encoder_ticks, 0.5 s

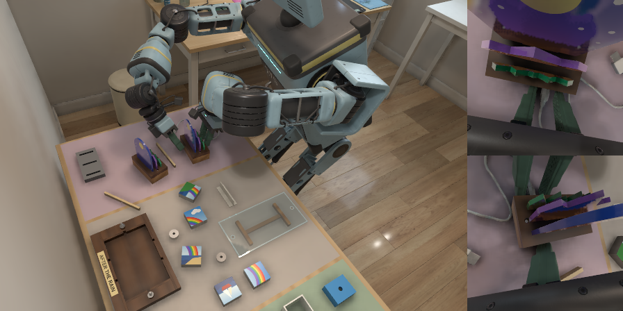R joints 119 7 -109 70 -45 70 35, 474 53 21, -44 36 -82, -14 88 46, 0. L joints 133 14 -117 124 -102 69 -60, 384 42 18, 23 4 -97, 15 -99 0, 26. Torso joints 401. Base. Camera 638 787 813, -30 -60 -74, -93 36 9
3398,2127,802,2841,1536,2845,2442,0,3564,2206,722,3460,889,2834,1367,26,401,0,0,2048

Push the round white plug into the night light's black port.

3403,2118,810,2815,1544,2869,2435,0,3578,2210,736,3470,907,2843,1366,26,401,0,0,2048
